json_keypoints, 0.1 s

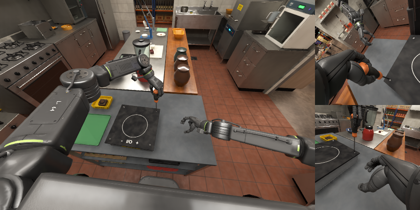R 418 -118 172, -10 51 -85, 98 21 1, 44, tips 13 11 105, 20 68 105, 6 68 105, -8 34 55, -18 33 50. L 573 59 258, 0 0 -100, 42 91 0, 26, tips 13 -19 104, 21 -57 105, 5 -58 106, -9 -36 47, -18 -35 43. Base. Head 6 52. Camera 131 6 721, 62 6 -78, 10 -99 0
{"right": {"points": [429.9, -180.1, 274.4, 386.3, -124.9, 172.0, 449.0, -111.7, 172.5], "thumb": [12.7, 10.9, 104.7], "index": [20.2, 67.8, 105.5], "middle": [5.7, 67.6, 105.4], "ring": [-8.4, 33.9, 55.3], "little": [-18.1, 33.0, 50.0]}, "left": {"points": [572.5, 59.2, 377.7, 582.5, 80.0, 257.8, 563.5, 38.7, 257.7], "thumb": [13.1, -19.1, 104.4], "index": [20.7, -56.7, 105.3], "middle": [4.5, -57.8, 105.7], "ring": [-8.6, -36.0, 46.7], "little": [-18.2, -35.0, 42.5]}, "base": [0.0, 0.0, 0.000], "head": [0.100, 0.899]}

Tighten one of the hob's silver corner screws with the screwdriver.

{"right": {"points": [429.5, -180.1, 274.5, 386.0, -124.9, 172.0, 448.7, -111.7, 172.6], "thumb": [12.9, 11.0, 104.8], "ring": [-8.5, 33.9, 54.5], "little": [-17.9, 33.0, 50.1]}, "left": {"points": [572.3, 58.7, 379.9, 573.4, 74.6, 260.0, 571.7, 43.8, 259.9], "thumb": [15.3, -39.2, 98.7], "index": [18.7, -47.6, 103.1], "middle": [4.4, -48.9, 102.8], "ring": [-8.7, -36.1, 46.5], "little": [-17.9, -34.9, 42.5]}, "base": [0.0, 0.2, 0.000]}
